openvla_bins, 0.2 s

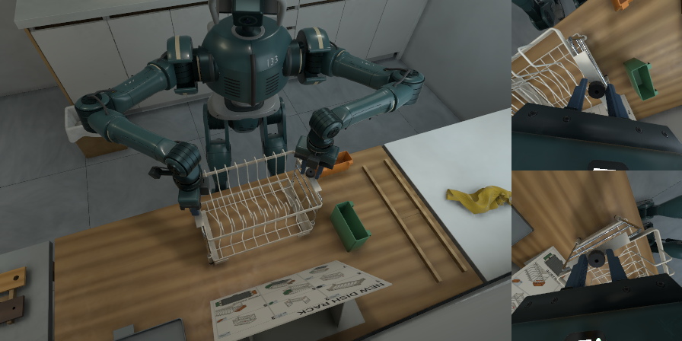R -164 94 857, -2 57 82, -4 -82 57, 34. L 164 5 932, -2 57 82, 92 33 -20, 34. Base. Camera 1000, 3 -57 -82

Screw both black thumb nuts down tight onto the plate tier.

128 128 128 130 80 58 79 128 128 128 130 81 60 78 128 128 128
